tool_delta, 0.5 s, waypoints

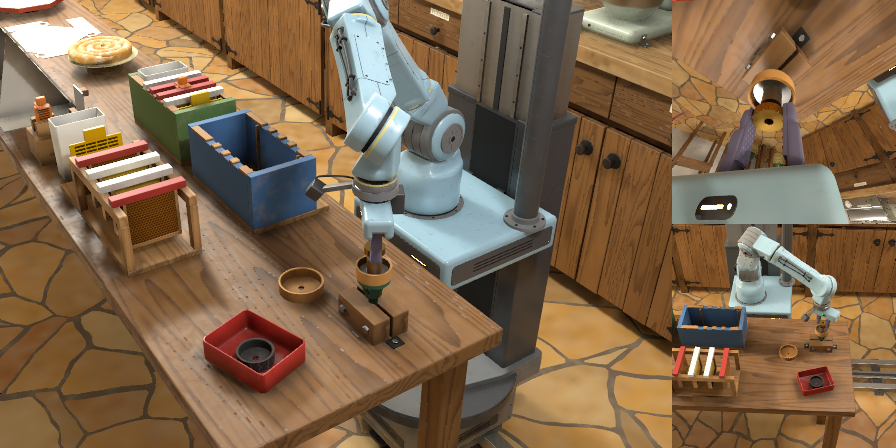R 61 690 1038, 1 100 0, -3 0 100, 31. Base. Camera 1657, 0 53 85, 100 0 0

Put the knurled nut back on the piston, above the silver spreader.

R488492501500501619470 B500500500
